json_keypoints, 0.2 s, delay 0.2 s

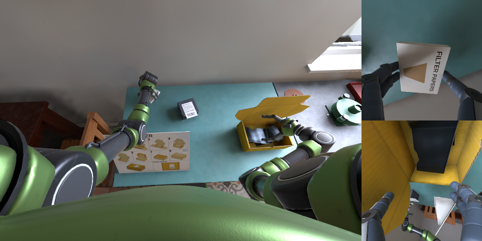R 423 -454 948, 24 59 -77, -96 1 -29, 113, tips 0 -66 145, 12 65 146, -12 65 147. L 691 252 848, 12 -7 -99, 50 87 0, 80, tips 0 48 146, 12 -49 147, -12 -49 147. Base. Camera 95 2 1692, 43 2 -90, 5 -100 0
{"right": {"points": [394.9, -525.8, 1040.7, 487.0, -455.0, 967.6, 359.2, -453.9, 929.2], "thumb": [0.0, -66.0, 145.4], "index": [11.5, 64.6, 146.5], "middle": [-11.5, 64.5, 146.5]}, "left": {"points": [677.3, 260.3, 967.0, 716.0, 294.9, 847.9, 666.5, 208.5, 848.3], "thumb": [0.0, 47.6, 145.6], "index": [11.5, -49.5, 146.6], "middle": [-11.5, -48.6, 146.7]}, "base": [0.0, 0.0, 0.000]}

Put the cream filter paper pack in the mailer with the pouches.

{"right": {"points": [394.8, -525.8, 1040.5, 487.2, -455.0, 967.4, 359.0, -453.9, 929.0], "thumb": [0.0, -65.9, 144.9], "index": [11.5, 64.6, 146.4], "middle": [-11.5, 64.9, 146.4]}, "left": {"points": [677.3, 259.6, 983.9, 712.2, 287.9, 864.7, 669.8, 214.1, 865.2], "thumb": [0.0, 39.1, 145.5], "index": [11.5, -43.9, 147.3], "middle": [-11.5, -37.2, 146.6]}, "base": [-0.1, -0.3, 0.000]}
